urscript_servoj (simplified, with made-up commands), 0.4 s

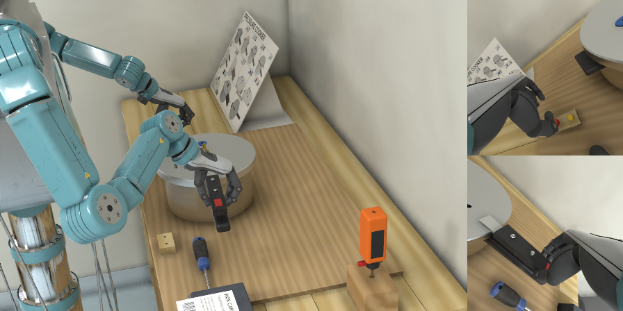R joints 15 28 -45 115 -2 -84 60, 401 -159 157, 0 0 -100, 98 -18 0, 27, tips 15 24 124, 21 65 125, 4 66 125. L joints 19 55 -50 102 17 -51 62, 429 330 110, -1 0 -100, -99 -13 1, 17, tips 17 -25 107, 17 -70 108, 7 -44 74. Torso joints 479. Base. Camera 34 -1503 994, 26 85 -46, 94 -33 -7
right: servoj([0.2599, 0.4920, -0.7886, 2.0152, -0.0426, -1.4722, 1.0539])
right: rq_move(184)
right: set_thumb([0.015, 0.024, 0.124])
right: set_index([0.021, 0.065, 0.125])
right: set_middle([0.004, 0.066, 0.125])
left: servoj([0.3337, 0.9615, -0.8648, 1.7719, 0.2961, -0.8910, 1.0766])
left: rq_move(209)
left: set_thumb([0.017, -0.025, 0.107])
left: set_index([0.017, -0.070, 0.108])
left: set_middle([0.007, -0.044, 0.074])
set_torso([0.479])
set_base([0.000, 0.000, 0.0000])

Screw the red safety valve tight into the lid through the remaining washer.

right: rq_move(224)
right: set_thumb([0.017, 0.044, 0.119])
right: set_index([0.020, 0.051, 0.121])
right: set_middle([0.004, 0.062, 0.123])
left: servoj([0.2685, 0.9188, -0.8123, 1.6804, 0.1998, -0.9023, 1.2199])
left: set_thumb([0.017, -0.024, 0.107])
